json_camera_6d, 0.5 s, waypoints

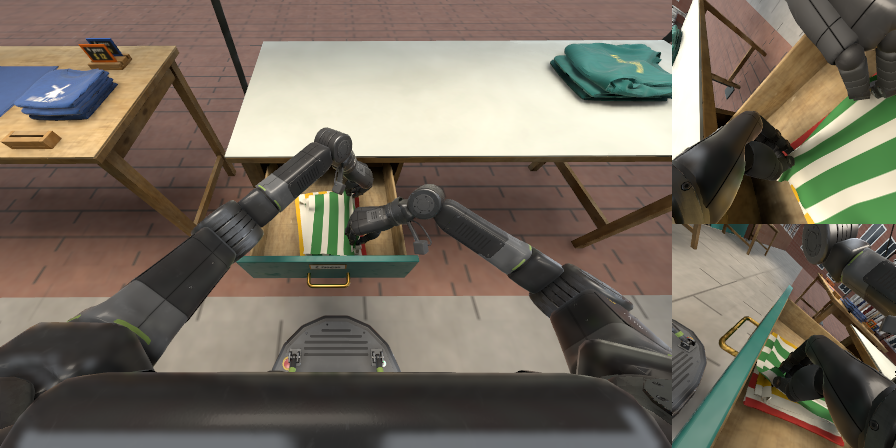R 57 48 631, -20 49 85, -98 -9 -18, 0, tips 18 40 124, 19 57 127, 3 50 127, -13 47 122, -28 50 109. L 55 -99 728, -21 35 91, -98 -7 -19, 0, tips 15 -36 125, 21 -50 125, 2 -50 126, -12 -47 122, -27 -49 109. Base. Head 0 54. Camera 1293, 0 -50 -87
{"right": {"position": [0.057, 0.048, 0.631], "rotation": [0.005, 0.868, -0.497, -0.980, -0.095, -0.175], "gripper": 0.000, "thumb": [0.018, 0.040, 0.124], "index": [0.019, 0.057, 0.127], "middle": [0.003, 0.050, 0.127], "ring": [-0.013, 0.047, 0.122], "little": [-0.028, 0.050, 0.109]}, "left": {"position": [0.055, -0.099, 0.728], "rotation": [0.005, 0.934, -0.357, -0.979, -0.069, -0.193], "gripper": 0.000, "thumb": [0.015, -0.036, 0.125], "index": [0.021, -0.050, 0.125], "middle": [0.002, -0.050, 0.126], "ring": [-0.012, -0.047, 0.122], "little": [-0.027, -0.049, 0.109]}, "base": [0.000, 0.000, 0.000], "head": [0.001, 0.942]}

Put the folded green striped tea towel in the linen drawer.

{"right": {"position": [0.058, 0.050, 0.633], "rotation": [0.006, 0.867, -0.497, -0.979, -0.097, -0.180], "gripper": 0.000, "thumb": [0.019, 0.071, 0.109], "index": [0.019, 0.034, 0.118], "middle": [0.005, 0.038, 0.121], "ring": [-0.013, 0.046, 0.122], "little": [-0.028, 0.049, 0.109]}, "left": {"position": [0.057, -0.097, 0.731], "rotation": [0.006, 0.937, -0.350, -0.978, -0.067, -0.196], "gripper": 0.000, "thumb": [0.019, -0.069, 0.109], "index": [0.019, -0.032, 0.117], "middle": [0.005, -0.039, 0.120], "ring": [-0.012, -0.048, 0.121], "little": [-0.027, -0.049, 0.109]}, "base": [0.000, 0.000, 0.000], "head": [-0.001, 0.941]}
